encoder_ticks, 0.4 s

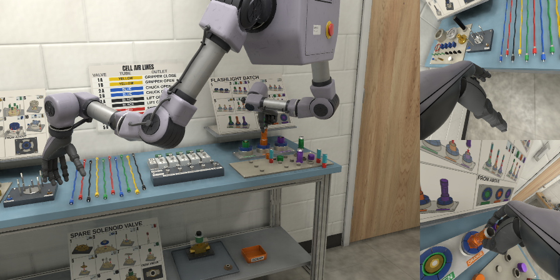R joints -10 19 104 -18 -94 91, 342 -470 985, 1 1 -100, 2 -100 -1, 10, tips 15 30 124, 22 65 125, 5 45 63, -12 43 56, -28 40 51. L joints 17 27 85 26 -87 3, 492 451 1021, -37 -5 -93, -93 -7 37, 96, tips 15 12 123, 26 -105 124, 5 -106 125, -16 -106 122, -40 -102 103. Torso joints 661. Base. Camera -441 945 1402, 60 -75 -28, -79 -61 -3
1930,2259,3231,1842,983,3088,10,15,30,124,22,65,125,5,45,63,-12,43,56,-28,40,51,2246,2353,3012,2348,1055,2078,96,15,12,123,26,-105,124,5,-106,125,-16,-106,122,-40,-102,103,661,0,0,2048

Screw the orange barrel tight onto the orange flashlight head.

2037,2224,3131,1830,806,3287,0,17,41,121,21,54,122,5,45,63,-12,43,55,-27,40,51,2246,2354,3012,2349,1054,2078,96,15,12,123,26,-105,124,5,-106,125,-16,-106,122,-40,-102,103,661,0,0,2048
